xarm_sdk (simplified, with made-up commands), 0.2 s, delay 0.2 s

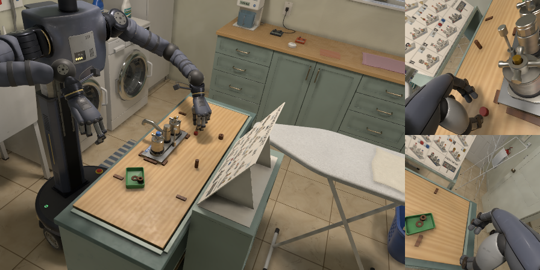R 492 -286 1105, 0 0 -100, 100 -10 0, 50, tips 15 15 124, 24 79 126, 6 79 125, -10 40 66, -21 39 60. L 571 246 914, 0 0 -100, -84 55 0, 31, tips 15 -24 124, 23 -71 125, 6 -70 125, -10 -40 66, -22 -39 59. Base. Camera 1205 -856 1774, -39 72 -58, 83 55 12
right.set_servo_cartesian([492.2, -286.1, 1104.5, 179.8, 0.0, 84.5])
right.set_gripper_position(439)
right.move_thumb(14.7, 14.5, 124.0)
right.move_index(23.8, 79.1, 125.7)
right.move_middle(6.1, 79.2, 125.2)
right.move_ring(-10.0, 40.3, 65.8)
right.move_little(-21.1, 39.4, 59.6)
left.set_servo_cartesian([571.0, 245.6, 913.9, 180.0, -0.1, -123.2])
left.set_gripper_position(275)
left.move_thumb(14.9, -24.3, 124.0)
left.move_index(23.4, -70.5, 124.9)
left.move_middle(6.3, -70.3, 124.6)
left.move_ring(-9.9, -40.0, 65.9)
left.move_little(-21.7, -39.5, 59.2)
base.move(0.0, 0.0, 0.0)

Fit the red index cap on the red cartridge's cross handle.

right.set_gripper_position(438)
right.move_little(-20.8, 39.4, 59.7)
left.set_servo_cartesian([570.7, 246.9, 885.1, 180.0, -0.1, -123.2])
left.set_gripper_position(235)
left.move_thumb(14.8, -28.2, 124.3)
left.move_index(23.4, -66.4, 125.3)
left.move_middle(6.4, -66.0, 124.8)
left.move_ring(-10.4, -40.0, 66.1)
left.move_little(-20.6, -38.9, 60.0)
base.move(0.2, 0.0, 0.0)
